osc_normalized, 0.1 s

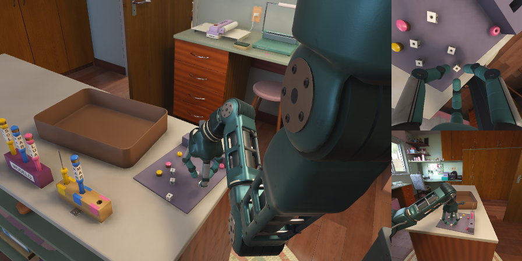R 272 -351 46, 0 0 -100, -99 17 0, 30, tips 0 -24 153, 21 12 153, -19 11 153. Base. Camera 158 244 614, 20 -80 -56, -96 -28 6

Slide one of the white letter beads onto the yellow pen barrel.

[-0.001, 0.000, -0.016, 0.000, 0.000, 0.000, 0.61, 0.000, 0.000, 0.000, -0.009, -0.004, -0.003, 0.008, -0.006, -0.001, 0.000, 0.000, 0.000]
